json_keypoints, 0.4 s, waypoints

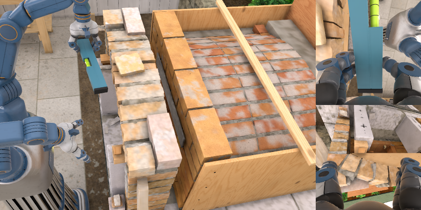R 363 -213 581, 53 25 -81, -17 97 18, 115, tips 0 -72 115, 15 71 117, -15 71 118. L 416 154 709, -4 -21 -98, -98 -18 8, 43, tips 0 34 115, 15 -32 117, -15 -32 117. Camera 442 -788 1513, 20 59 -78, 97 -21 9
{"right": {"points": [299.1, -242.7, 678.4, 374.9, -278.2, 569.2, 351.6, -147.9, 593.6], "thumb": [0.0, -72.1, 115.3], "index": [15.1, 70.5, 117.5], "middle": [-15.1, 70.8, 117.5]}, "left": {"points": [420.4, 179.7, 826.0, 385.1, 148.1, 711.2, 447.3, 159.8, 706.4], "thumb": [0.0, 34.3, 114.8], "index": [14.8, -31.8, 117.1], "middle": [-14.9, -31.7, 116.9]}}

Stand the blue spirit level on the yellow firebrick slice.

{"right": {"points": [299.0, -242.8, 678.5, 374.9, -278.3, 569.4, 351.5, -148.0, 593.8], "index": [15.1, 70.1, 117.2], "middle": [-15.1, 70.7, 117.6]}, "left": {"points": [434.8, 181.0, 823.9, 403.0, 138.8, 713.5, 447.1, 157.3, 704.4], "thumb": [0.0, 12.9, 105.0], "index": [15.2, -12.8, 109.1], "middle": [-14.4, -13.5, 110.4]}}
